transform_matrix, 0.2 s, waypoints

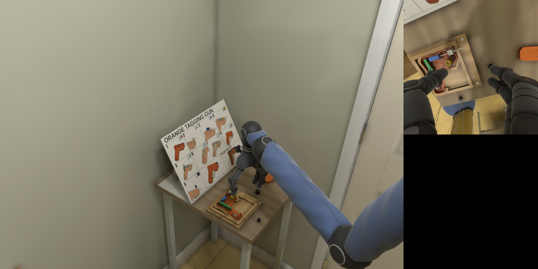R 587 -702 70, -1 4 -100, -64 -76 -2, 90, tips 0 -62 177, 15 50 178, -15 50 178. Base. Camera 372 378 1056, 30 -78 -56, -94 -35 -1
matrix: 0.765 -0.644 -0.009 0.587 -0.643 -0.765 0.037 -0.702 -0.030 -0.022 -0.999 0.070; gripper: 0.090; thumb: 0.000 -0.062 0.177; index: 0.015 0.050 0.178; middle: -0.015 0.050 0.178
base: 0.000 0.000 0.000

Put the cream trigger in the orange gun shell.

matrix: 0.748 -0.664 -0.014 0.585 -0.664 -0.748 0.026 -0.732 -0.028 -0.010 -1.000 0.070; gripper: 0.071; thumb: 0.000 -0.053 0.177; index: 0.015 0.038 0.178; middle: -0.015 0.038 0.178
